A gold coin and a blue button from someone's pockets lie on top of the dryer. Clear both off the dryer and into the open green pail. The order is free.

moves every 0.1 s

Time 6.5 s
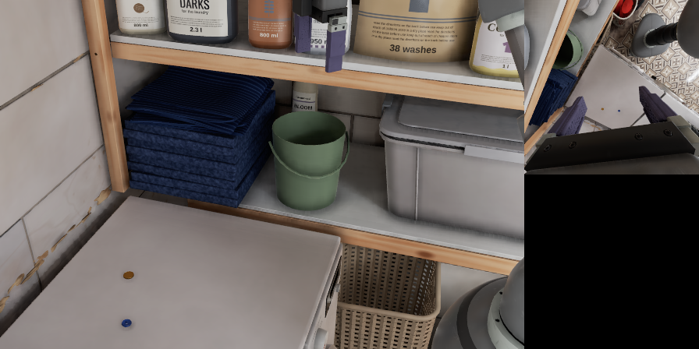C532 R524600507500600500544500410094e568533436

hold
R500501500
R500506500e500506500
R500513500e500514500
R500521500e500522500
R500527500e500525500
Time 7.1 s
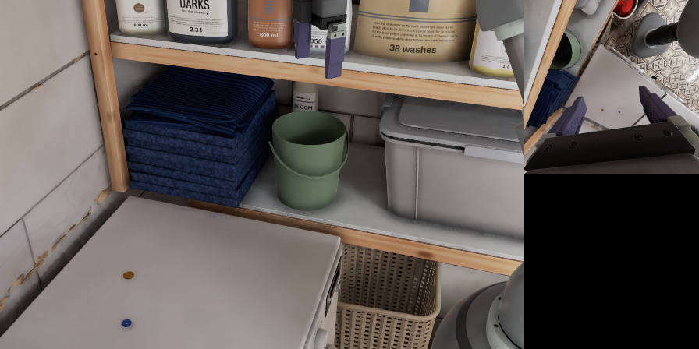C532 R524604508500600500544500410094e568537436

R500530500e500526500
R501531500e500526500
R501528500e500526500
R501526499e500526500
R500525499e500526500
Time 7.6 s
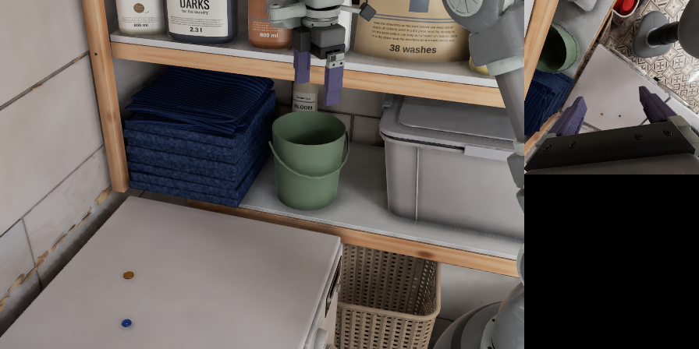C532 R524617508500600500544500410094e568548436

R500526499e500526500
R500526500e500526500
R500525500e500526500
R500524500e500526500
R500524500e500526500
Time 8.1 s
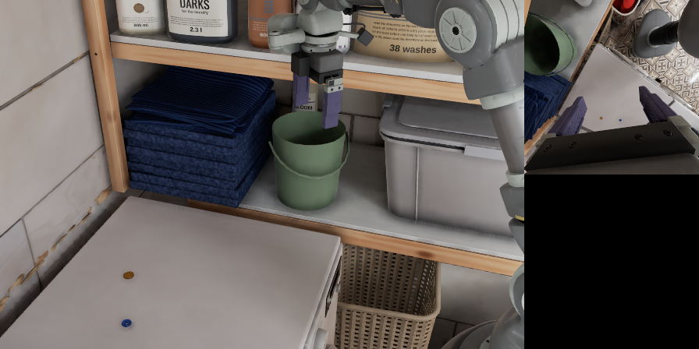C532 R524628507500600500544500410094e568560436

R500525500e500526500
R500525500e500526500
R500524500e500526500
R500519500e501525499
R501513500e501518499
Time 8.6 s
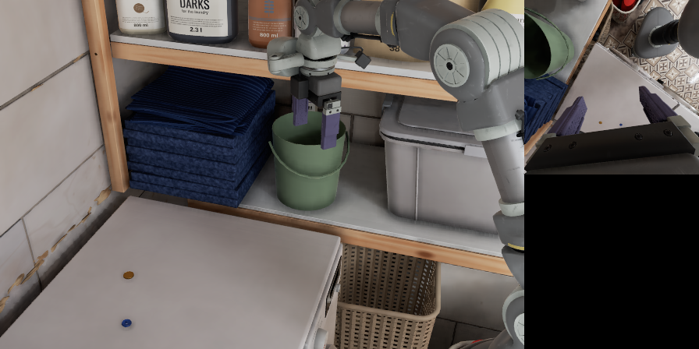C532 R524639508500600500544500410094e568571436

hold
hold
hold
hold
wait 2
R492504499500502501500
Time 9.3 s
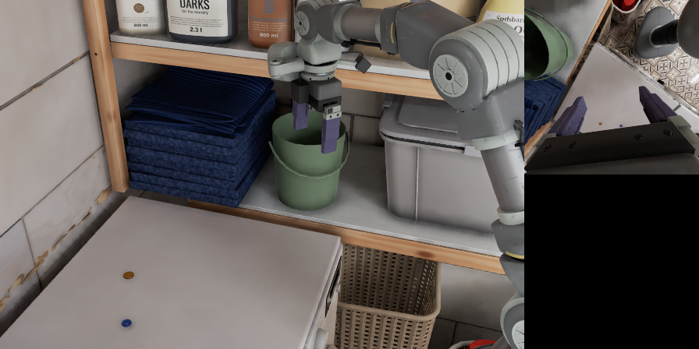C532 R524640508500600500544500410094e568573436

R483510498500504503500
R470518496500507505500
R460525495500509506500
R450530494500512508500
R443534494501514509500
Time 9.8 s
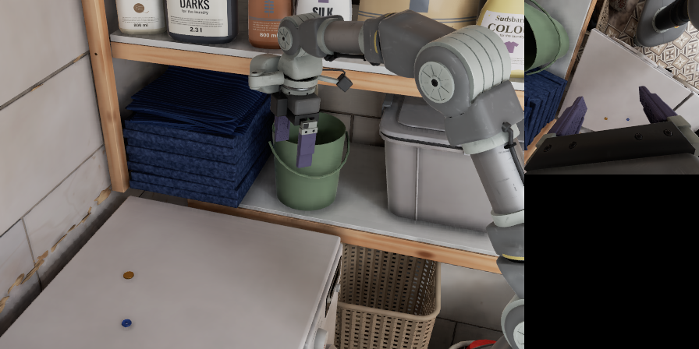C532 R511648506493600500534502406094e563576438

R441536493501515509500
R440537493501515510460
R440537493501515510460
R440537494501515510460
R440537494501515510460
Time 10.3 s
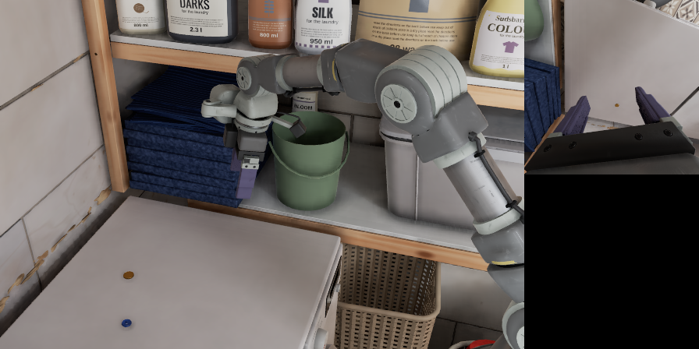C532 R486664503481598504512506401071e551584440

R440538494501515511471
R441538495501515511500
R442538494501515511500
R442538495501515511500
R442539495501516511500
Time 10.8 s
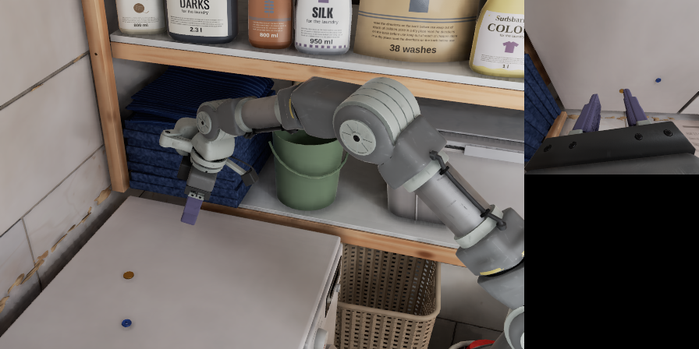C532 R460681501468594510488506401042e537597441

R443540496501517511500
R444541497501517512500
R448541498501517512500
R452540499501516511500
R460536500502514510500
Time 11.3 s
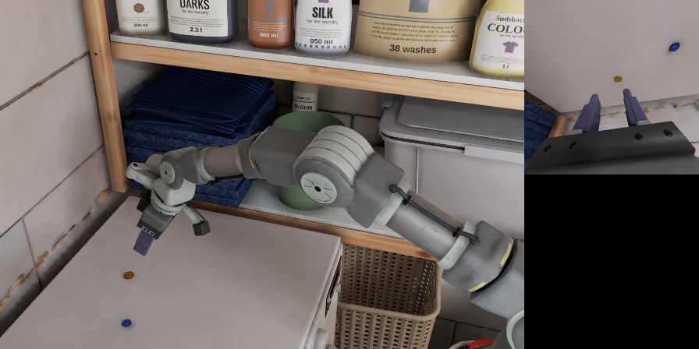C532 R437699499458589519463503407042e524616440

R468531500502512509500
R477523500501510507500
R485516501501507505500
R492509501501504503500
hold
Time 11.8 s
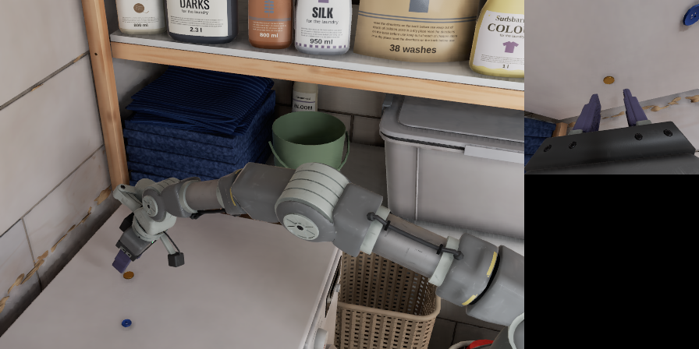C532 R427709500453584527451500413042e518629438

hold
R500500500
hold
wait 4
R499503502
R497508503
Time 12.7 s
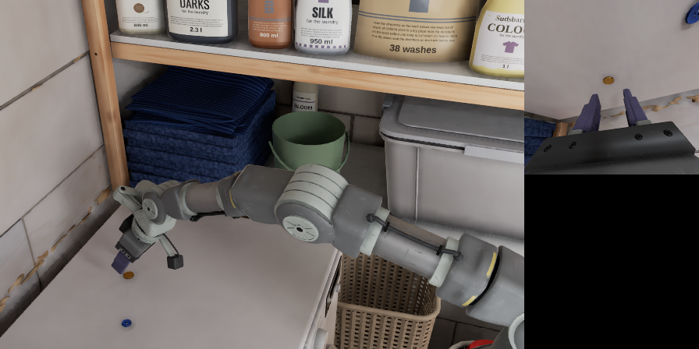C532 R427709500453584527450500413042e518629438

R496513504499501500500
R495516504
R496516503
R497515503500500501500
R498511501
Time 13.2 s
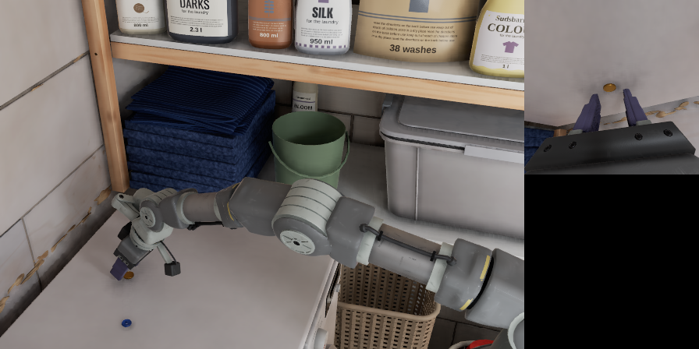C532 R425716501453584527450500414042e517637440

R500508501
hold
R500502500
hold
hold
R500502500500500500478
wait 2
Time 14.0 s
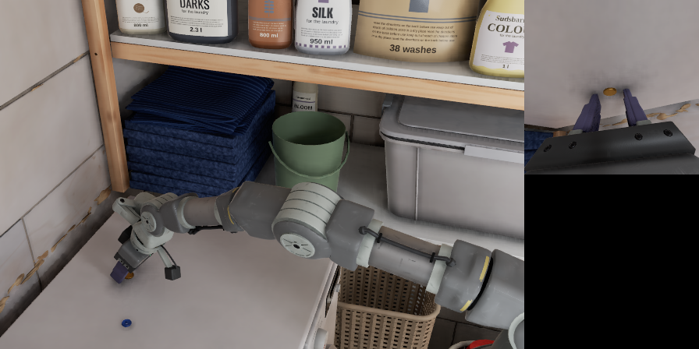C532 R425717501452584527450500414042e517638440

hold
hold
hold
R500500500
R500497500
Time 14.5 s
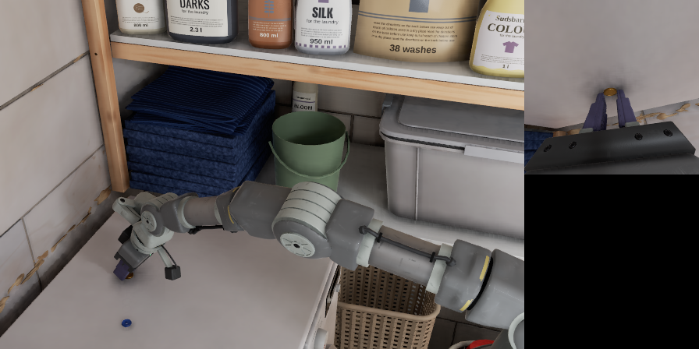C532 R425717502452584527450500414022e517638440

R501490500
R502481501
R503474502
R504473503
R505476504
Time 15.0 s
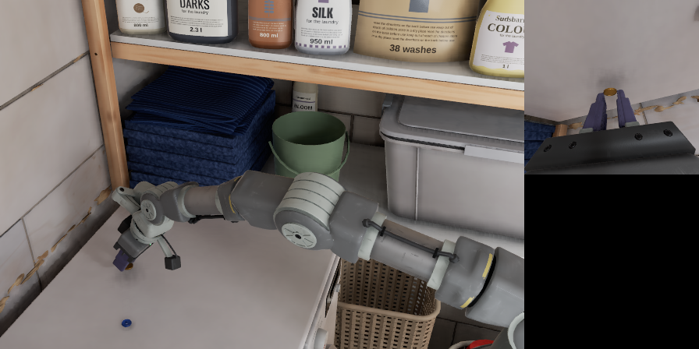C532 R425710502452584527450499414022e518633440

R505483503
R504489503
hold
hold
hold
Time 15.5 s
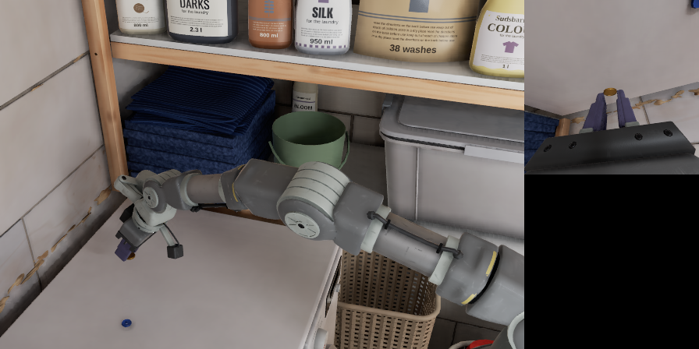C532 R427705503453584527450499414022e519629440

hold
R505494503501502501500
R511487506502504502500
R520476512504507503500
R528469517506510504500
R537463522507512505500
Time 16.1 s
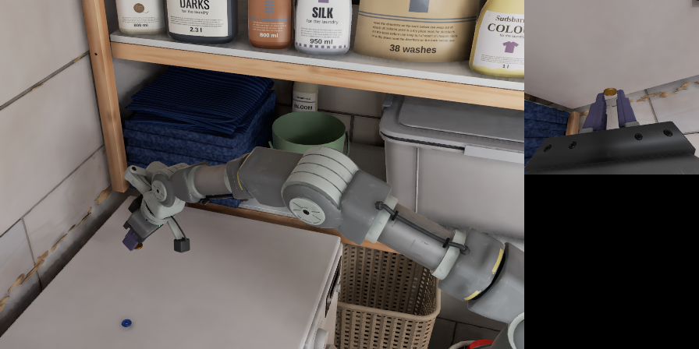C532 R432699507452581534444501417022e521620437

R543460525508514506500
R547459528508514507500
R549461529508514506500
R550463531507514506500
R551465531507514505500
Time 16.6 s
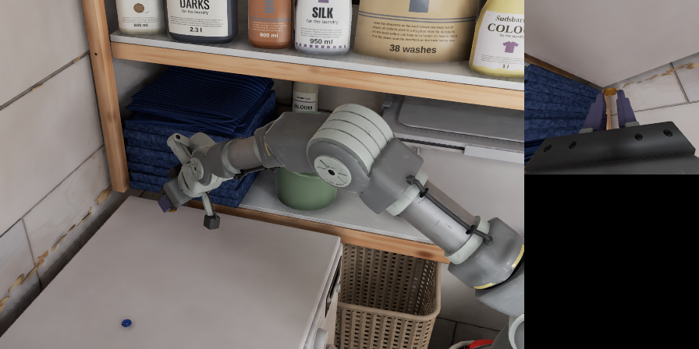C532 R452682518453571552428504430022e530601433

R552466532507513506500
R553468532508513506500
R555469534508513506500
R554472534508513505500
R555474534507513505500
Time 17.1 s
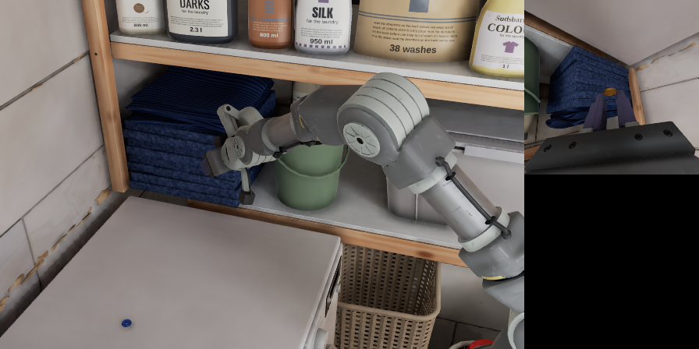C532 R474668532458560568416503446022e540590432

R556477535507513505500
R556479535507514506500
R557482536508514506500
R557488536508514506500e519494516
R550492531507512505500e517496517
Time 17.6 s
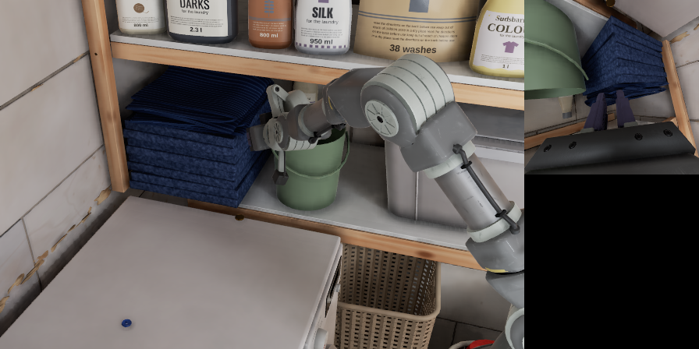C532 R499660548469549582407500464020e548585436

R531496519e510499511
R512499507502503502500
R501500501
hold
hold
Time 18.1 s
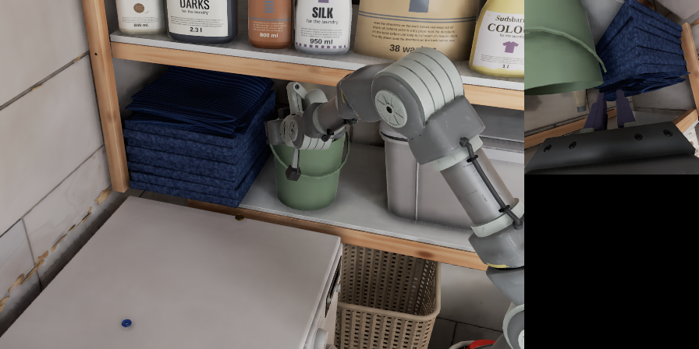C532 R506659553472544585405498470020e551584439

hold
R496504498498502500522
R491510496496504500500
R483521493493507499500
R478529491491510499500
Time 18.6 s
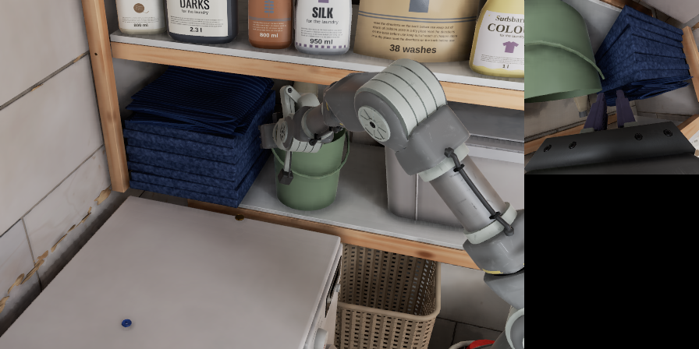C532 R503664552477549584403497475020e545587437

R474538491489513499500
R471541492488514499500
R470544494488515499500
R473547496488515499500
R477551499488515499500
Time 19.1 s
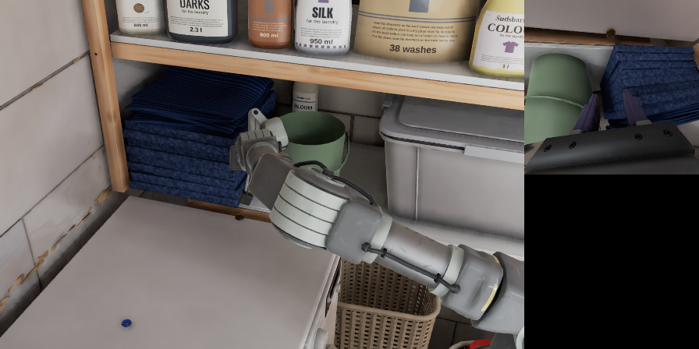C532 R491683549495565576400495497042e516621425

R481553502487515499500
R485552504487515499500
R489549505488515499500
R493542505489513499500
R496533504491510500500
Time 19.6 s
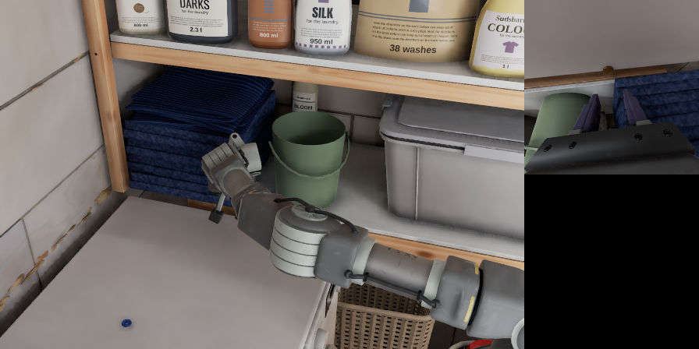C532 R485704551511577563402499519042e515646437

R498523504493507500500
R499515503495505501500
R500508502
R500504501498501501500
R500500500499500500500
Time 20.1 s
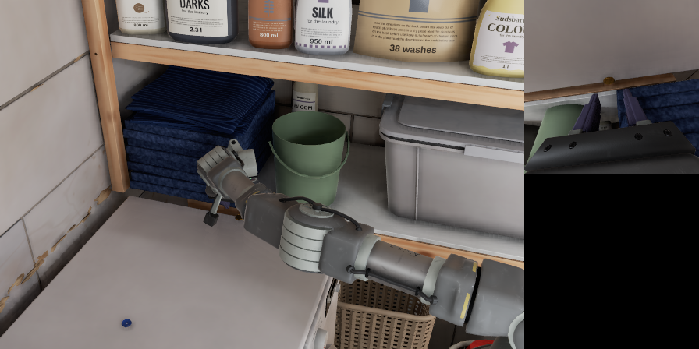C532 R485709552515581557403500525042e519651445

R500499500
hold
hold
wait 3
R501503502
R502508504
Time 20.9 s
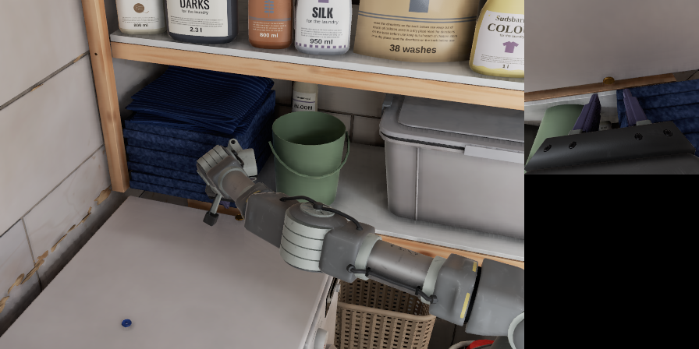C532 R485710552515581557403500525042e519651446

R503513507
R503515508
R502515506
R502515504
R501512502
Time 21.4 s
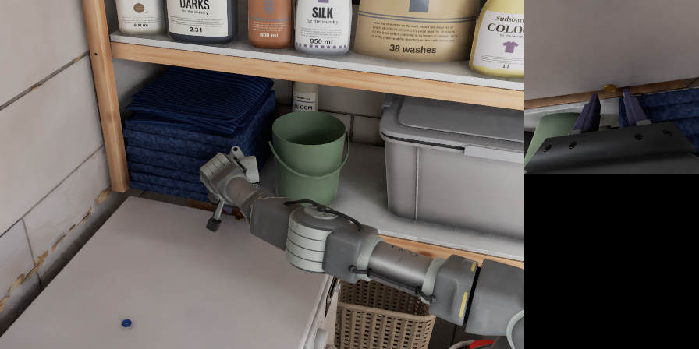C532 R486716554515581557403500525042e521655450

R500509502
hold
hold
R501502501
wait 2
R501500501
R501499501
R501500501
R501501501
hold
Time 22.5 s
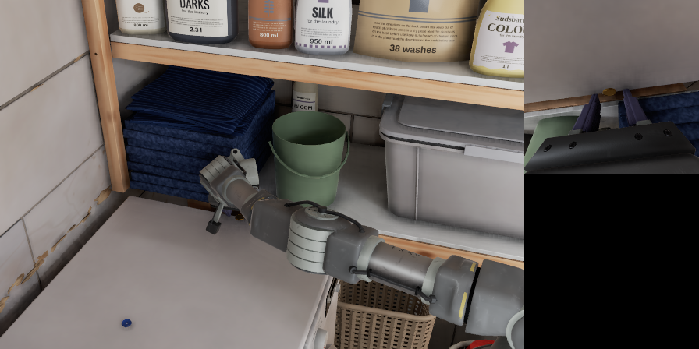C532 R486717555515581557403500525042e522656451

hold
R501499501502495500500
R500497501504490499500
R499497500506486499500
R498497500506487499500e487493477
R499499499504491500500
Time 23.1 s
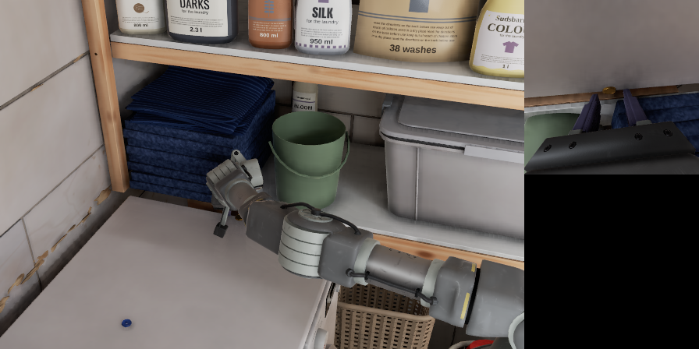C532 R486717555507578562401500512042e518653444

R500501499
R500501500
hold
R499502500
R500501500
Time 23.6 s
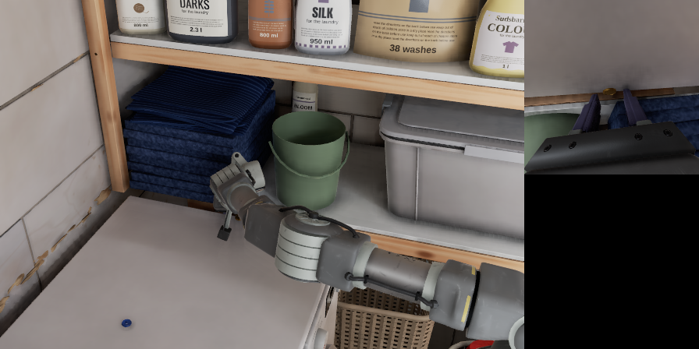C532 R486717555505577564400500508042e517653442

hold
hold
R500501500500500500478
hold
hold
hold
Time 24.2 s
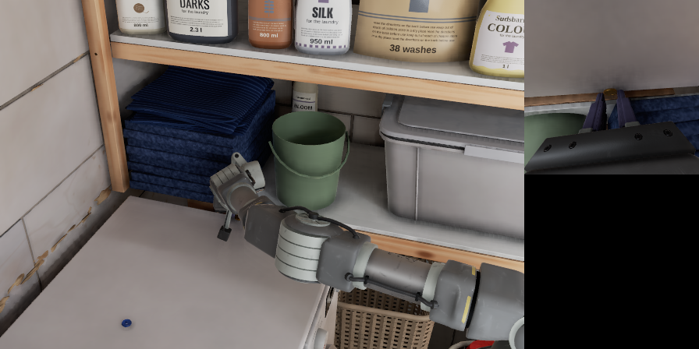C532 R486717555505577564400500508022e517653442

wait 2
R500499500
R500496499
R499489497
R499481493
R499475490
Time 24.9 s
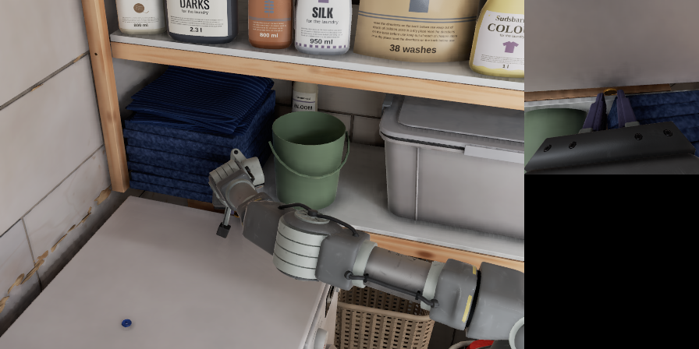C532 R485713553505577564400500508022e516651441

R500474489
R500476490
R500482492
R500490495
hold
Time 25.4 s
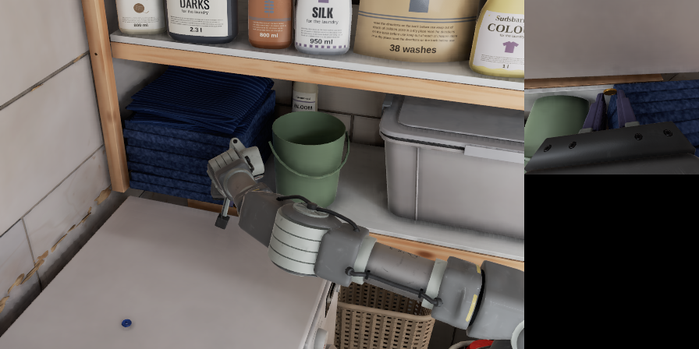C532 R485705550505577564400500508022e515644436

hold
R500499500
hold
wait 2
R503493499501500500500
R505486497503499500500
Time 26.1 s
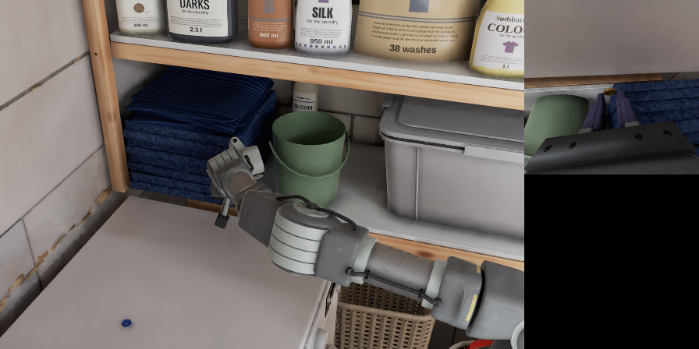C532 R485704550505576564400500508022e515643435

R510474495505498501500e494483480
R513466494507497501500e495474475
R518458494508497501500e497467473
R522455494509497501500e501461475
R525452496509497501500e505458477
